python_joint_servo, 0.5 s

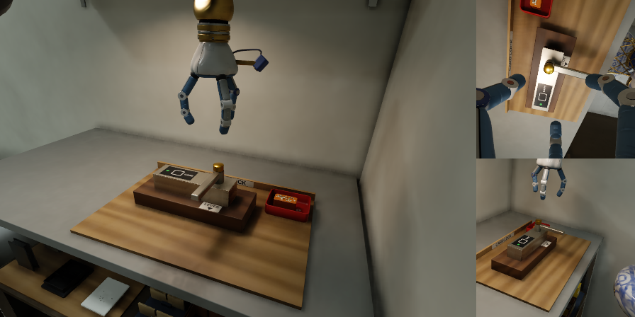R joints -37 40 -76 74 39 92 173, 548 -48 260, 1 0 -100, -91 42 -1, 88, tips 0 -52 146, 45 26 147, -45 26 147. Torso joints 455. Camera 56 -186 411, 89 15 -43, 19 -98 4
arm.servo_j([-0.640, 0.704, -1.323, 1.297, 0.684, 1.611, 3.011])
arm.gripper.move(0.088)
arm.move_thumb(0.000, -0.052, 0.146)
arm.move_index(0.045, 0.026, 0.147)
arm.move_middle(-0.045, 0.026, 0.147)
torso.move(0.455)

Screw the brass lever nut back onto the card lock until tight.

arm.servo_j([-0.652, 0.682, -1.379, 1.241, 0.678, 1.703, 3.015])
arm.gripper.move(0.090)
arm.move_thumb(0.000, -0.053, 0.146)
arm.move_index(0.046, 0.027, 0.147)
arm.move_middle(-0.046, 0.027, 0.147)
